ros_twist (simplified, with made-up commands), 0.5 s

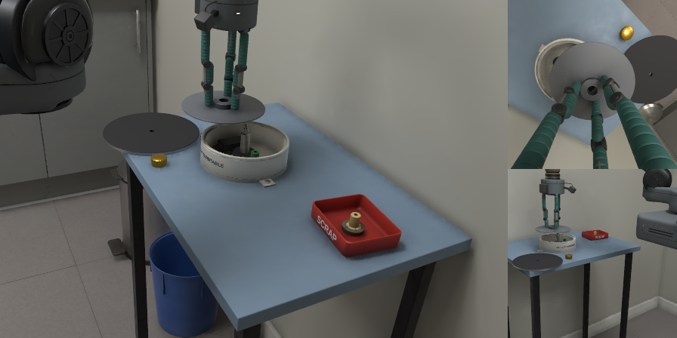R 570 241 122, -1 0 -100, -99 17 1, 42. Camera 161 -579 477, 45 75 -48, 88 -48 7

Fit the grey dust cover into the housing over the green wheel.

twist: {linear: {x: 0.052, y: -0.072, z: -0.069}, angular: {x: 0.00, y: -0.01, z: 0.00}}
gripper: {position: 0.033}
